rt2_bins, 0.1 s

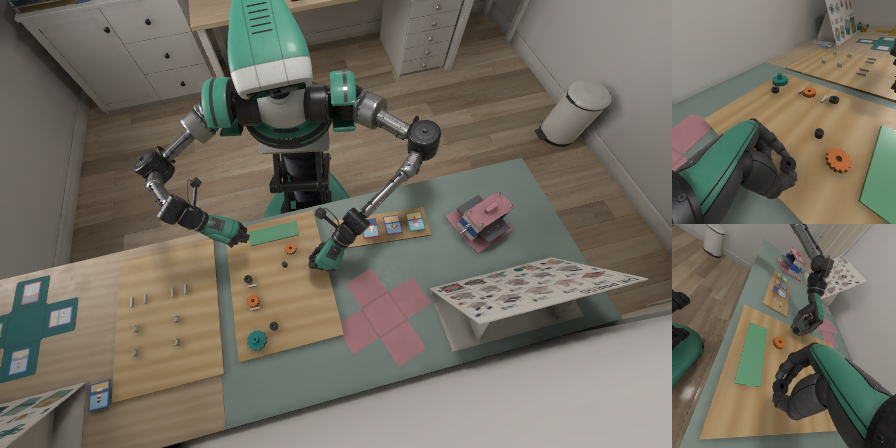R 496 -155 104, -1 1 -100, 16 99 1, 17, tips 14 32 124, 24 62 125, 6 64 126, -10 43 56, -22 42 51. L 557 80 38, -23 -47 -85, -93 36 5, 10, tips 15 -27 124, 15 -61 125, 7 -45 63, -10 -43 56, -22 -42 51. Base. Camera 909 179 1021, -43 -2 -90, 3 100 -4

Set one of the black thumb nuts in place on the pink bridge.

0 128 128 128 128 128 128 250 128 128 128 128 128 128 128 128 128 128 128 128 128 128 128 128 128 127 118 132 128 255 128 128 128 128 128 128 128 128 128 128 128 128 128 128 128 128 128 128
